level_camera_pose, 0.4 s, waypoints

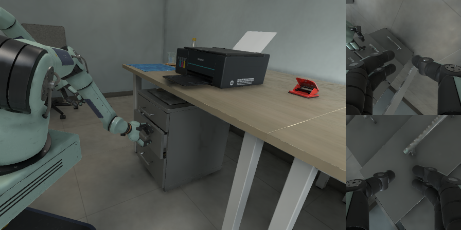R -104 582 1039, 57 55 61, -11 -68 72, 33, tips 0 -28 176, 15 27 178, -15 29 179. L -534 417 1097, 54 84 5, -80 50 32, 32, tips 0 28 177, 15 -26 178, -15 -27 178. Camera 673, 3 38 92, 100 -7 0
R474646510557555561489432572033t500500500i500500500m500500500 L367604524554584505420550532032t500500500i500500500m500500500

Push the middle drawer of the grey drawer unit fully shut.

R481646514558553562488431571035m500501501 L366604524554584505420550532033m500499500
